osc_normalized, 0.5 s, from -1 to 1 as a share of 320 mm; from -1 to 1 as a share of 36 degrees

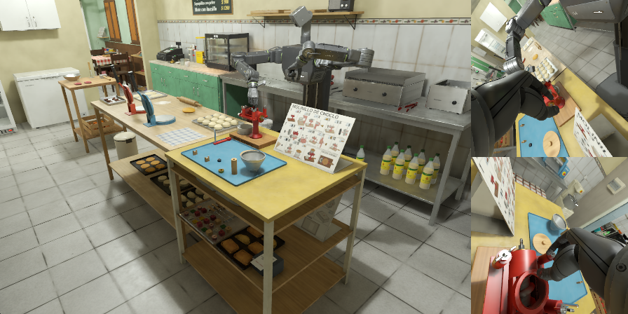R 513 20 234, 1 0 -100, 60 80 1, 19, tips 13 15 105, 13 57 105, 5 36 62, -8 34 56, -18 33 50. L 375 207 402, 0 0 -100, 5 100 0, 7, tips 12 -26 104, 13 -53 105, 5 -37 62, -8 -34 55, -18 -33 50. Base. Camera 1771 1400 765, -56 -71 -42, -78 63 -3

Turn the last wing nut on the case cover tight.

[0.063, -0.066, 0.001, -0.002, -0.006, 0.179, 0.41, 0.000, 0.000, 0.000, -0.002, 0.024, 0.001, 0.000, 0.000, 0.000, 0.000, 0.000, 0.000, 0.000, 0.000, 0.000, -0.001, 0.006, -0.001, 0.000, 0.000, 0.000, 0.83, 0.000, 0.000, 0.000, 0.000, 0.000, 0.000, 0.000, 0.000, 0.000, 0.000, 0.000, 0.000, 0.000, 0.000, 0.000, -0.001, 0.000, 0.002]
